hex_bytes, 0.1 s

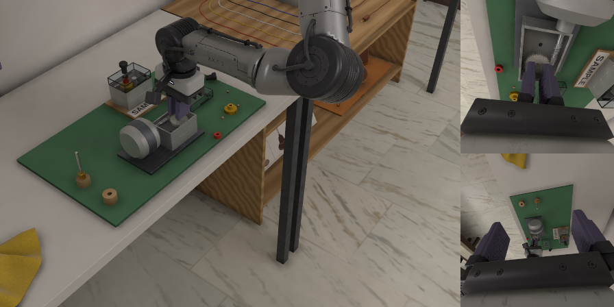R -407 463 750, 0 100 0, -79 0 62, 94. L -118 747 985, -8 100 2, -79 -8 61, 10. Camera 833, -1 67 75, 100 1 0

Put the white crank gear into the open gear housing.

80080080080080080000081080E80984C7D8800FFF
